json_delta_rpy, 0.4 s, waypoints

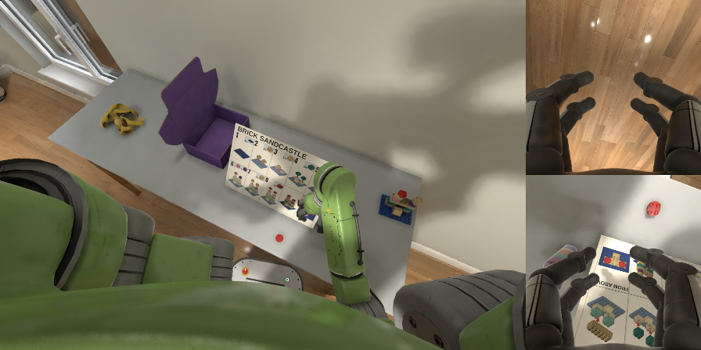R 327 -119 180, -1 -1 -100, -2 100 -1, 38, tips 19 -27 147, 18 27 147, -18 27 146, -18 -27 146. L 36 506 221, 0 0 -100, -100 0 0, 46, tips 18 31 147, 18 -31 147, -18 -31 147, -18 31 147. Base. Camera 93 12 881, 45 8 -89, 17 -98 0

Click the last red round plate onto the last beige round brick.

{"right": {"position": {"x": -43.6, "y": 91.8, "z": -123.0}, "rotation": {"roll": 0.9, "pitch": -0.9, "yaw": -7.0}, "index": {"index_x": 0.0, "index_y": 0.0, "index_z": 0.1}, "middle": {"middle_x": 0.0, "middle_y": 0.3, "middle_z": 0.1}, "ring": {"ring_x": 0.0, "ring_y": -0.3, "ring_z": 0.1}}, "left": {"position": {"x": 0.2, "y": 0.2, "z": -0.2}, "thumb": {"thumb_x": 0.0, "thumb_y": -0.3, "thumb_z": -0.4}, "index": {"index_x": 0.0, "index_y": -0.3, "index_z": 0.1}, "middle": {"middle_x": 0.0, "middle_y": -0.3, "middle_z": 0.1}, "ring": {"ring_x": 0.0, "ring_y": 0.3, "ring_z": 0.1}}, "base": {"forward": -0.2, "left": 0.0, "turn_left": 0.0}}
